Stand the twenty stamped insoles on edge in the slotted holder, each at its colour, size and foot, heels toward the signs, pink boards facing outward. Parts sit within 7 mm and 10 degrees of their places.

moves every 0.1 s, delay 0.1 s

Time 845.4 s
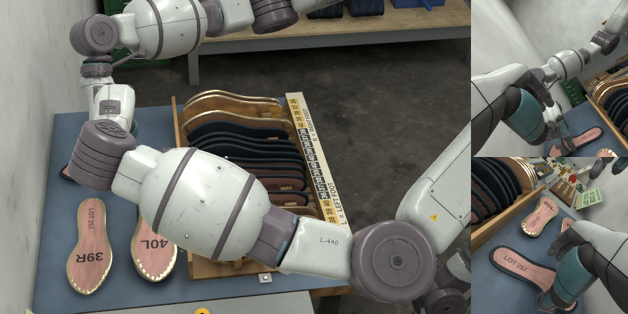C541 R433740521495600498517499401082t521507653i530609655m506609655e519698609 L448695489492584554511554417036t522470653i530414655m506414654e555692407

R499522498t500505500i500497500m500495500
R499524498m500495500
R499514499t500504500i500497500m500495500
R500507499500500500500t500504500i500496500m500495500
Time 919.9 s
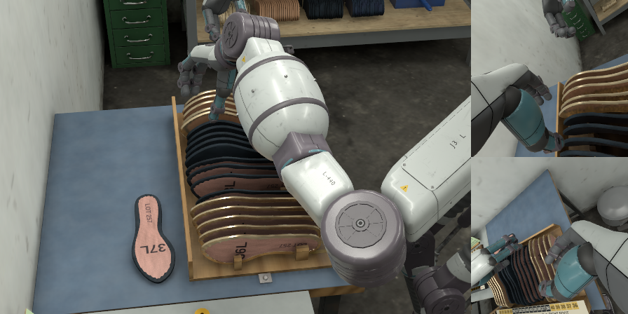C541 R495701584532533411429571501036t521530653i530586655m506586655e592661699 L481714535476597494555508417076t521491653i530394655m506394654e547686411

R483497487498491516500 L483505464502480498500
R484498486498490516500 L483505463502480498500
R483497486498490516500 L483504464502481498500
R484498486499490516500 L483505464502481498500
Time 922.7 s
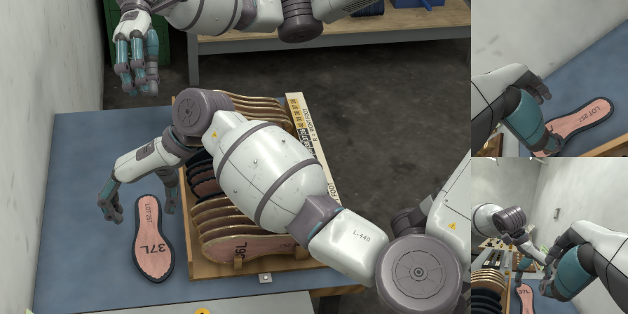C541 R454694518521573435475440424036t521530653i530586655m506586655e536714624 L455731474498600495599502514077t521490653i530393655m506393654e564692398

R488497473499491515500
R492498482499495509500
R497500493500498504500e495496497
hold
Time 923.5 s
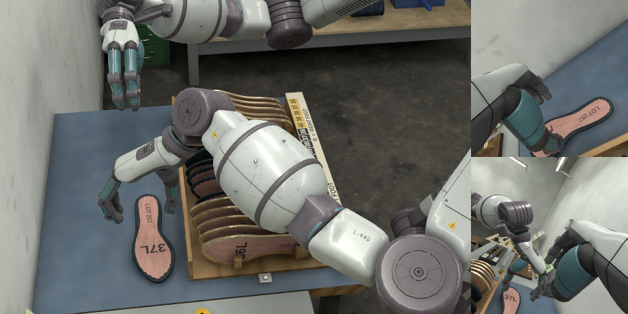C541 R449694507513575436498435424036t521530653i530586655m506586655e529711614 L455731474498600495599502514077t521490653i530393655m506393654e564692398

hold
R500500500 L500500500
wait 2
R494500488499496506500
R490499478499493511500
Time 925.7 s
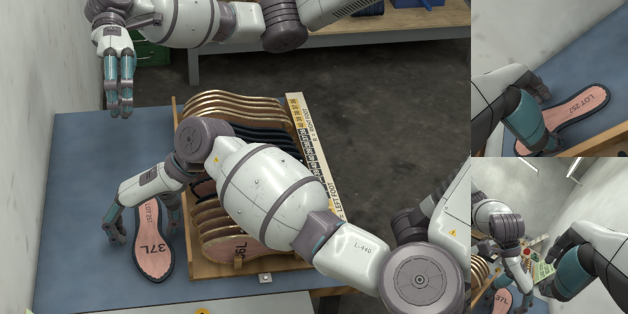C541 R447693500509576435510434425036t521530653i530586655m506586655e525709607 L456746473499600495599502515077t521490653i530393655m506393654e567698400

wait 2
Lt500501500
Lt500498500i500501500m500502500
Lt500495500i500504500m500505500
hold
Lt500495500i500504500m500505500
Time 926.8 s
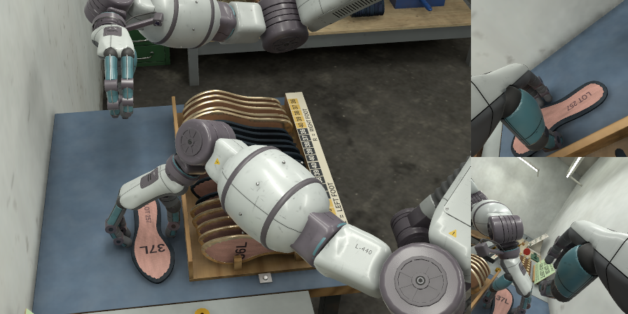C541 R447693501509575435510434425036t521530653i530586655m506586655e525709607 L456747473499600495599502515065t521486653i529400655m506401655e567698400

Li500505500m500499500
L501502500i500505500
Lt500496500i500502499m500502499
Lt501487499i500507499m500505499
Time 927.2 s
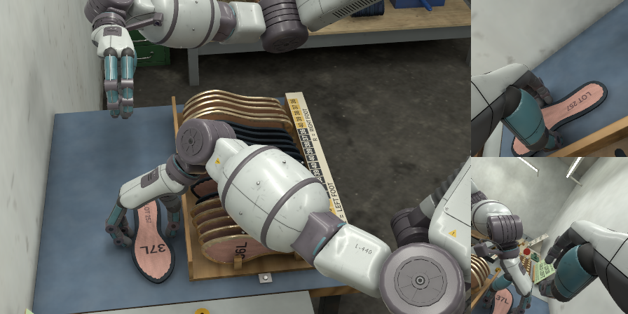C541 R447693501509575435510434425036t521530653i530586655m506586655e525709607 L456747473498600494599503515063t521486653i529405655m506401655e567698400

Lt501480498i500512498m500507499
Lt501477498i500513498m500507499
Lt501476497i500514498m500508499
hold
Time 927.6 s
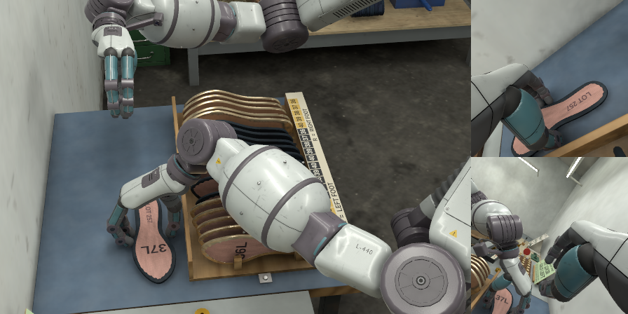C541 R447693501509575435510434425036t521530653i530586655m506586655e525709607 L456747474498600494599502515059t521484653i530406654m506403654e567698400

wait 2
L499500499
L499490499
L498477499
L497462500e492485496
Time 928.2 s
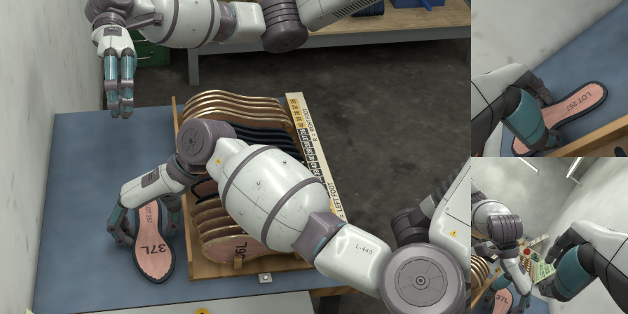C541 R447693500509576435510434425036t521530653i530586655m506586655e525709607 L456746473498600494599503515059t521484653i530407655m506403655e567698400

L498454500500501500500e490481495
L498452500501504500500e492479492
L499459500502507500500
L500475500501506500500
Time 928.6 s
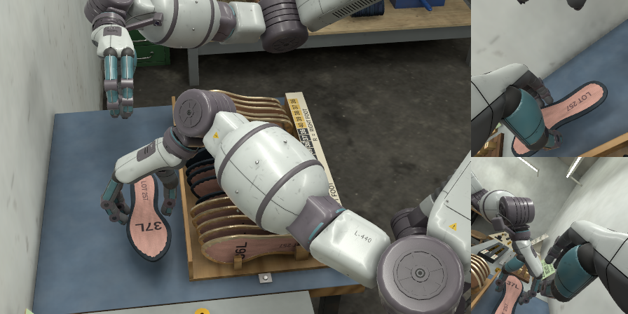C541 R447693501509575435510434425036t521530653i530586655m506586655e525709607 L455729473497600494599503513059t521484653i530407655m506403655e564691397

L500490500
hold
hold
hold
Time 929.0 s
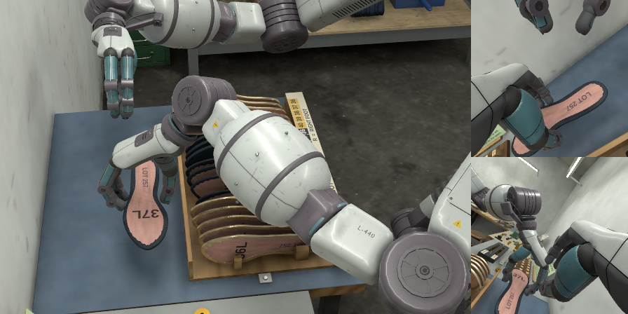C541 R447693500509576435510434425036t521530653i530586655m506586655e525709607 L455722473497600495600503507059t521484653i530407655m506403655e564688396

R500500500
hold
R500500501
hold
hold
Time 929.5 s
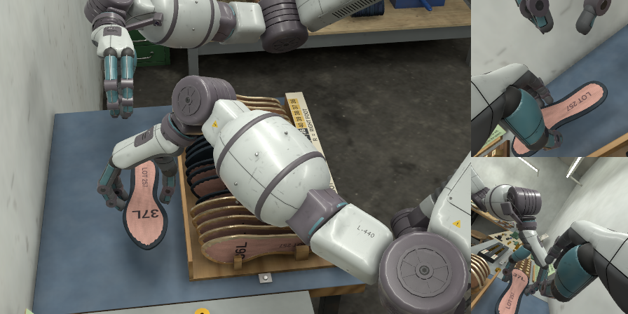C541 R447693501509576435510434425036t521530653i530586655m506586655e525709607 L455722473497600495600503507059t521484653i530407655m506403655e564688396

hold
L501493501502508500500
L501487502503515501500t503477497
L501484501504518501500
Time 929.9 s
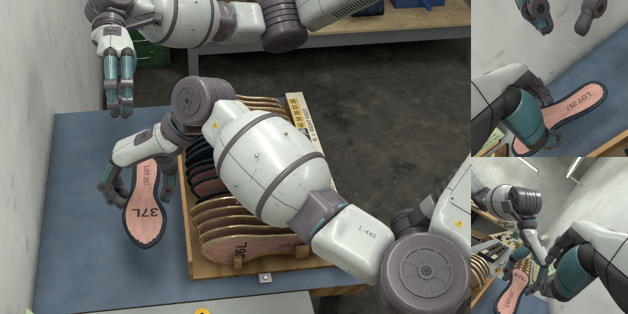C541 R447693501509575435510434425036t521530653i530586655m506586655e525709607 L455721474497600497600503500059t521484653i530407655m506403655e564688395

L502488501504519501500
L502490501504519501500
R499500503500499500500 L502492501504519501500
R496499521500498499500 L502492501505519501500e507490490
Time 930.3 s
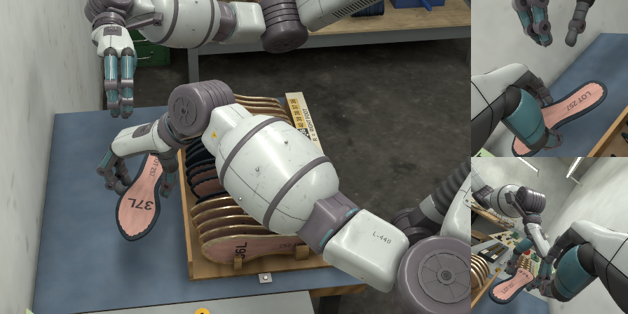C541 R447693501509575435510434425036t521530653i530586655m506586655e525709607 L456716475495600502596506474059t522484653i530406655m506403655e568684390

R492499541500498498500 L501492501505519501500
R490499554499498498500 L502492501505519501500
R491500555499498497500 L502494503505518502500
R490500554500497497500 L502494501505518503500
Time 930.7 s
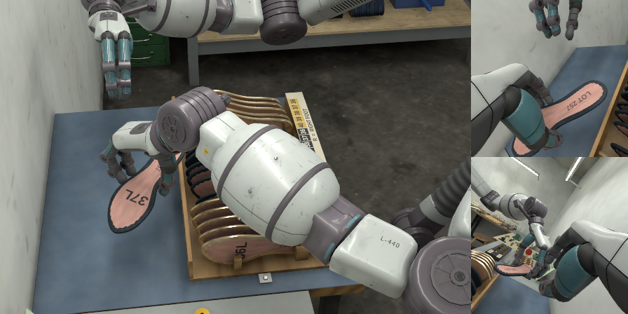C541 R443693517513575435511433426036t521530653i530586655m506586655e525707612 L457713476495599510586510450059t522484653i530406655m506403655e570681387

R490499552500497497500e497485520 L502494500506518503500
R490499552500497497500 L502494500507518503500
R490499548500497496500 L502495501507517504500t501477497
R492499518499496495500 L503495502508516505500
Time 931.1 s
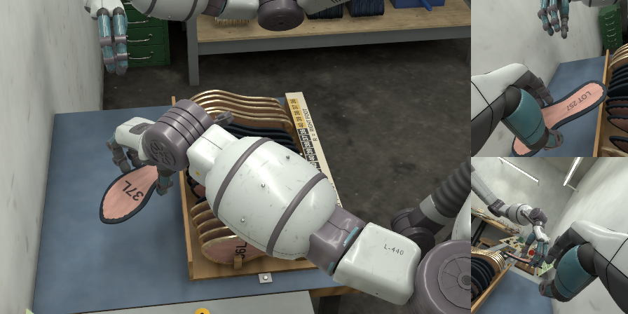C541 R439693539519573435511432427036t521530653i530586655m506586655e525702621 L458710477493598519570519431059t522484653i530406655m506403655e572681386

R494499484499495495500 L503496502509516505500
R499500456500495495500 L503497500510515506500
R501499446500496497500 L502497499510514507500
R503500444500498498500e491500471 L503498500511513507500
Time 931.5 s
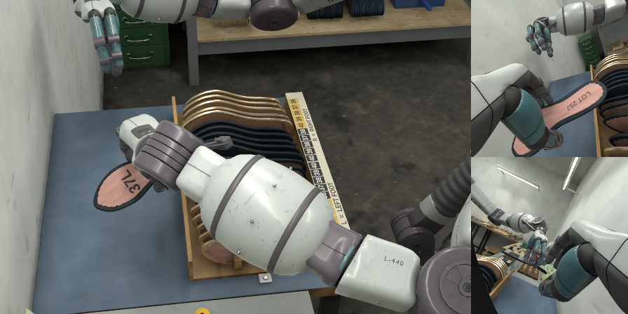C541 R438692532528571435510431429036t521530653i530586655m506586655e520698615 L459708478490594533551533420059t522484653i530406655m506403655e574686388

R503499446500498498500e492499472 L503498502512513508500
R503498448499498498500e492498470 L503498502513512508500
R502500446499498498500 L502499501513511508500
R502500445499499498500 L502499500513511508500e501519513
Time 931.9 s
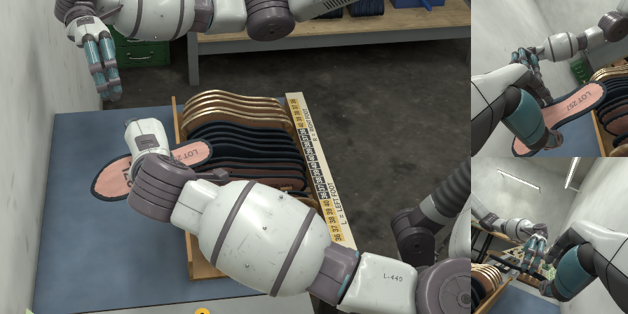C541 R440692510532570436511430429036t521530653i530586655m506586655e517698602 L460707479486585550531552420059t522484653i530407655m506403655e575694391

R503500448499499498500 L503501500513511508500
R502500468 L503500502513511508500
R501500489 L502500503512510508500
R500500501500500500500 L501499503508506505500t500477497m501508498
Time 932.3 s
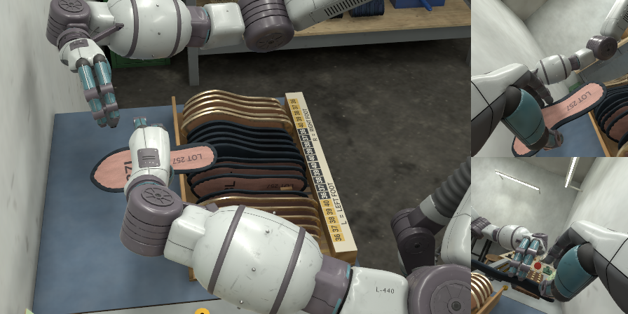C541 R442692492535569436510429430036t521530653i530586655m506586655e515697589 L461706480485573567511569428059t522484653i530407655m506403655e575703397

R500500502 L500500502
hold
hold
hold
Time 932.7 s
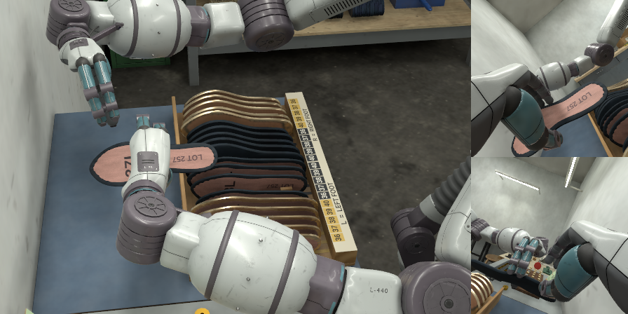C541 R442692493535568436510429430036t521530653i530586655m506586655e515697589 L461706480485569571507572431059t521484653i530407655m507403655e574706401

hold
L500500501
L500500501
L500500501
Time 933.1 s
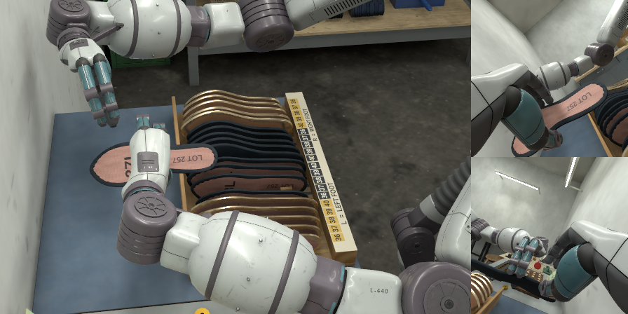C541 R441692493535568436510429430036t521530653i530586655m506586655e515697589 L461706481485569571507572431059t521484653i530407655m507403655e574706401

hold
hold
R503510494500501498500t500504500i500496500m500496500
R506520487500501497500t500506500i500495500m500494500
R507523485t500506500i500495500m500494500
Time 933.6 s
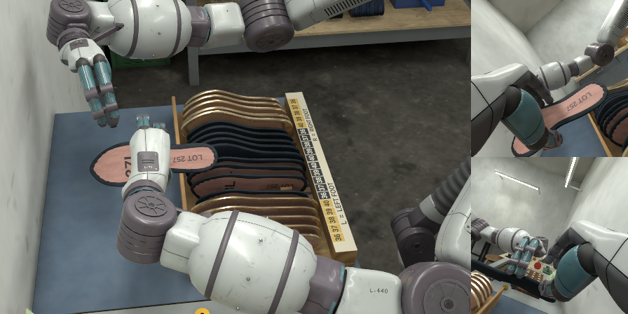C541 R442693492535568436509429430034t521531653i530586655m506585655e515697588 L461706481485569571507572431059t521484653i530407655m507403655e574706401

R506515487500500499500t500505500i500495500m500494500
R505511490t500505500i500495500m500494500
R505510492t500505500i500495500m500494500
R503505495t500505500i500495500m500494500
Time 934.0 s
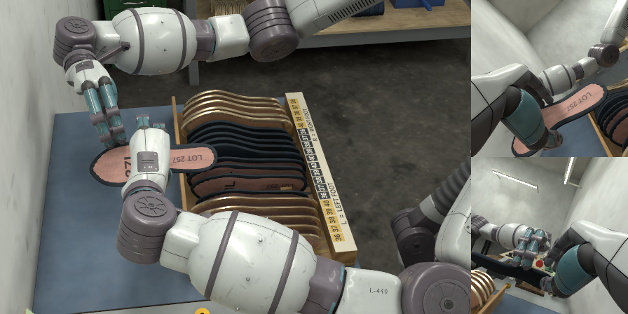C541 R445700486537567436507429430020t521538653i530579655m506577655e518701585 L461706481485569571507572431059t521484653i530407655m507403655e574706401

Rt500505500i500495500m500494500
Rt500505500i500494500m500494500 Lt502477497
Rt500505500i500494500m500494500
Rt500500499i500494499m500498499
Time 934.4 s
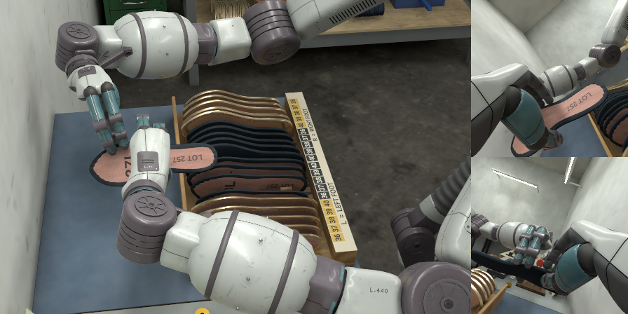C541 R446702485537567436507429430007t522543654i529572655m506570655e518702585 L461706481485569571507572431059t521484653i530407655m507403654e574706401

Rt500500499i500494500
Rt500509498i500497499m501496498 Lt501482498i499510498m500506499
Rt501516496i500494497m501494498 Lt500494500i500504500m500502500
Rt502521494i500491496m500493498 Lt500501500i500499500m500499500
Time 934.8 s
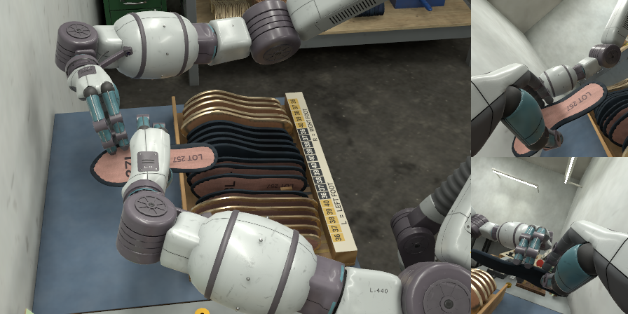C541 R446701485537567436507429430005t522543654i530568655m506568655e518702585 L461706481485569571507572431059t521484653i530407655m507403655e574706401

Ri500490496m500493497 L500500500499500501500
L501499498i500499500m500499500
L502489489500500500500t500501500i500499500m500499500
L504480478500500499500t500503500i500497500m500497500
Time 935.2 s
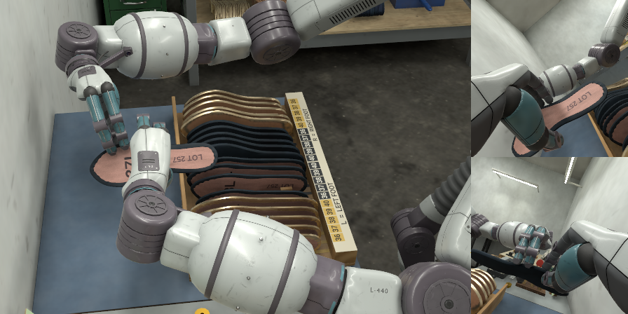C541 R446702485537567436508429430002t522545654i530568655m505568655e518702585 L461706480485569570506572431063t522486653i530405655m506401655e574706401

R500500500 L505478466496500499500t500506500i500492500m500494500e505479479
R503500500502500500500 L506484460491500498500t500506500i500489500m500492500e505473476
R516500500507501502500e505506518 L505496460487500497500t500503500e503472478
R530500500513501503500 L504507464484501496500e501475483
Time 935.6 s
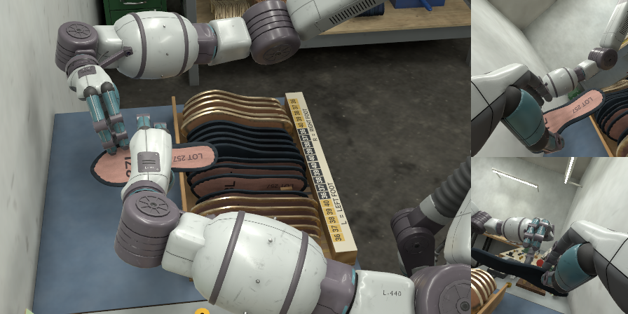C541 R446702485537568437507430429002t522545654i530568655m506568655e518703585 L463698468486574566508568427075t521491653i530397655m506396655e576698393

R539502501516501504500 L504513467483501495500t500499500m499499500e500477486
R540501501517501504500 L503513468483501496500e499477487
R540500500517501504500 L503514467482500496500
R540502499517501504500 L503514469483500496500
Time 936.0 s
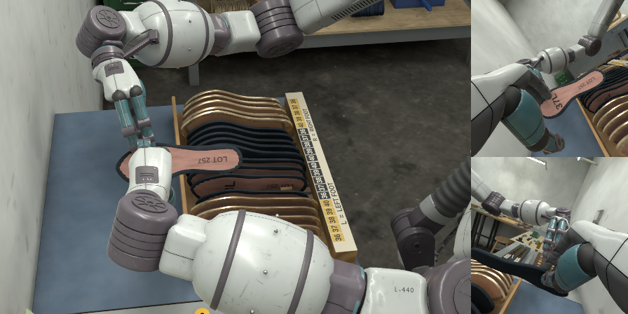C541 R459702486531582452510447416002t522545654i530568655m506568655e521706598 L466703453491587548511549413078t521491653i530393655m506393655e577689387

R540501499517501504500 L501508480489500497500
R540501500517500504500 L500503493
R539502500517500504500
R539502499517501504500 L500499500
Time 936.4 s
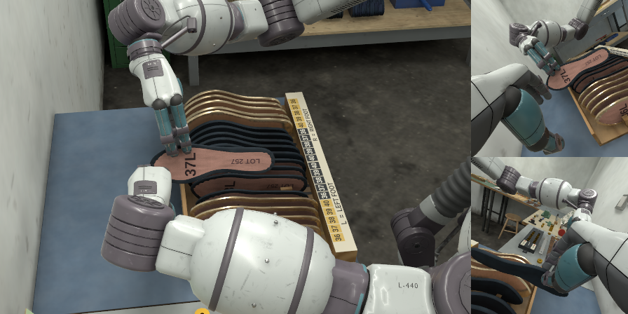C541 R476704487523593473512470405002t522545654i530568655m506568655e522704606 L467707444495594534513534407078t521491653i530393655m505393655e576684385

R539501499517501504500
R537501499516501503500
R523501499510500502500
hold
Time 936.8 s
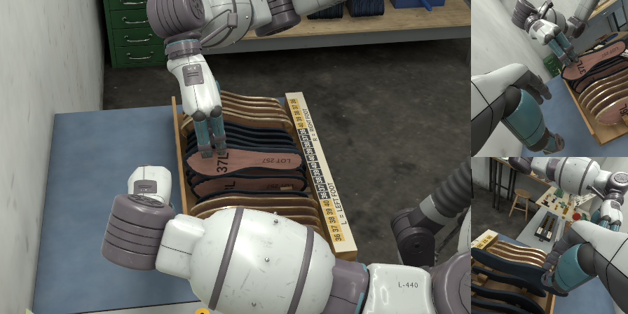C541 R491705489516599496511494401002t522545654i530568655m506568655e519700609 L467707444495594534512534407078t521491653i530393655m505393655e576684385

R500501500
R499500500500500499500
hold
hold
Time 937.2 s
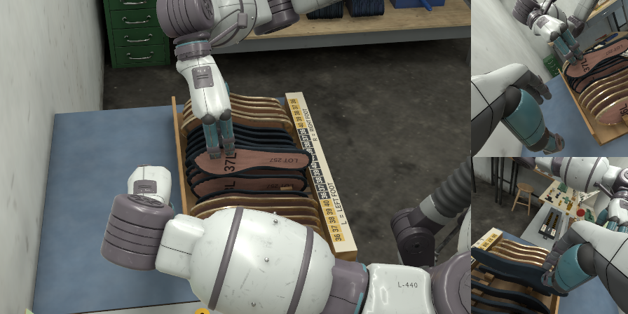C541 R493705489516599500511498401002t522545654i530568655m506568655e519699609 L467707444495594534512534407078t521491653i530393655m505393655e576684385

hold
R501499500
L500500500
hold
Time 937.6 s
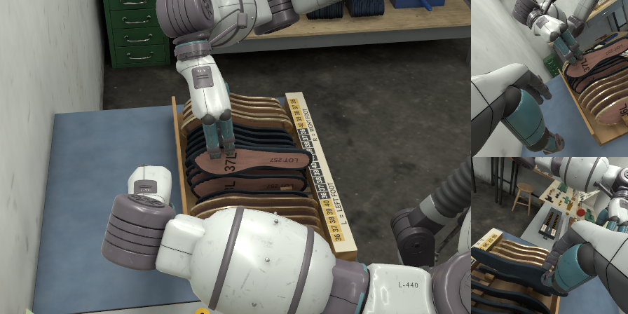C541 R493705489516599500511498401002t522545654i530568655m506568655e519699609 L467707444495594534512534407078t521491653i530393655m505393655e576684385

hold
R504501500500499504500
R507503500500498509500
R510504501499497512500
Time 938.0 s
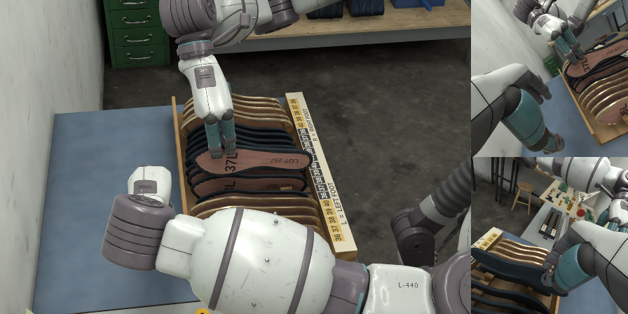C541 R494705489512599500512498401002t522545654i530568655m506568655e519699609 L467707444495594534513534407078t521491653i530393655m505393655e576684385

R509505502499497511500
R506515502500498507500
R502524500
R500526499
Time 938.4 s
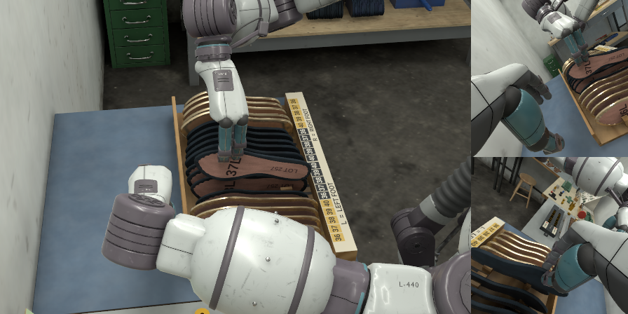C541 R497710489499600499516499401002t522545654i530568655m506568655e521701613 L467707444495594534512534407078t521491653i530393655m505393655e576684385

R499520500
R500514500e504503504
R501511500500499500500
R500512500500498500500
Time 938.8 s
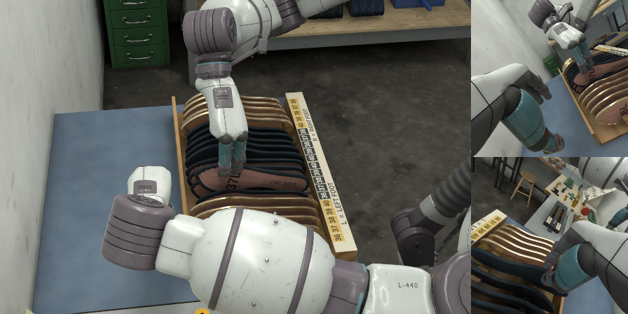C541 R496718489499600499516499401002t522545654i530568655m506568655e524704614 L467707444495594534512534407078t521491653i530393655m505393655e576684385

R500514500
R500514500
R500512500
R500508501
